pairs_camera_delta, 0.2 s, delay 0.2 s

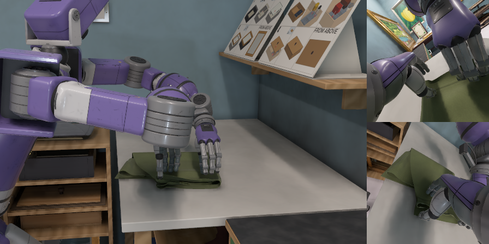R -56 139 1282, -3 99 13, 22 -12 97, 58, tips 15 10 124, 21 83 125, 4 83 125, -12 83 122. L 62 136 1284, 4 99 -10, -13 11 99, 55, tips 15 -12 125, 21 -82 126, 4 -82 125, -13 -82 122. Base. Camera 463, 1 -98 -22

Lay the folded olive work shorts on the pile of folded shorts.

R: position x=-3 y=+2 z=-4 rotation rx=-1.1 ry=-0.1 rz=+0.5 grip=+1 thumb thumb_x=+0 thumb_y=-1 thumb_z=-1 index index_x=+0 index_y=+1 index_z=+1 middle middle_x=+1 middle_y=+1 middle_z=+0 ring ring_x=+0 ring_y=+0 ring_z=+0 | L: position x=-1 y=+2 z=-5 rotation rx=-0.6 ry=-0.5 rz=-0.2 grip=-1 thumb thumb_x=+0 thumb_y=+0 thumb_z=-1 index index_x=+0 index_y=-1 index_z=+0 middle middle_x=+0 middle_y=-1 middle_z=+0 ring ring_x=+0 ring_y=+0 ring_z=+0 | base forward=+0 left=+0 turn_left=+0.0
